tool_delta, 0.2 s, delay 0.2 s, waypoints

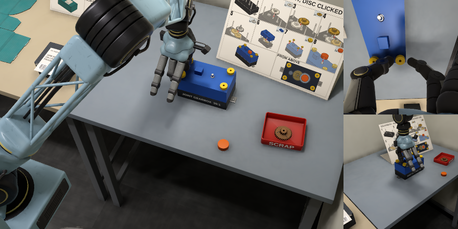R -43 1171 1038, 0 100 0, -50 0 -87, 32, tips 0 -29 176, 30 125 157, 0 26 178, -30 125 157. Base. Camera 1291, -5 80 59, 100 6 0

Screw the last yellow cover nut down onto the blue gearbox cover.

R500499502500500488501t500503500i500501499m500499501r500501499 B500500500
